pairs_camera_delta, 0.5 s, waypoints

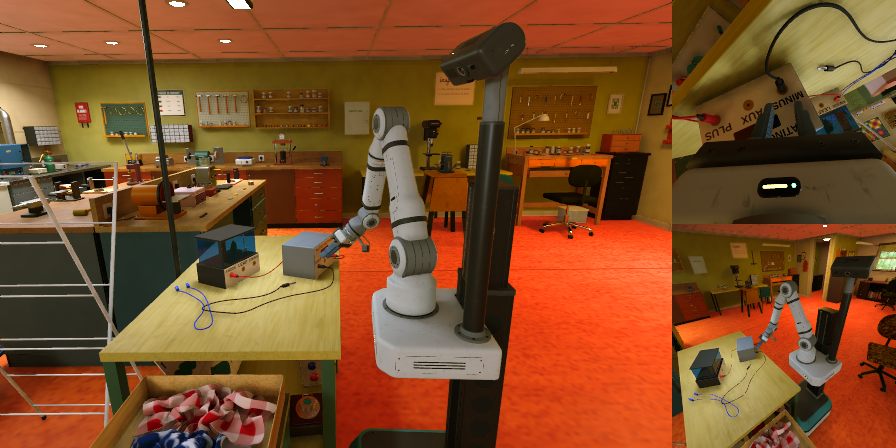R -39 119 1406, -72 65 27, -42 -9 -90, 29. Base. Camera 569, -1 -97 -26

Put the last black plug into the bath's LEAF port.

position x=-12 y=-72 z=-27 rotation rx=-3.8 ry=+34.1 rz=-4.3 | base forward=+0 left=+0 turn_left=+0.0
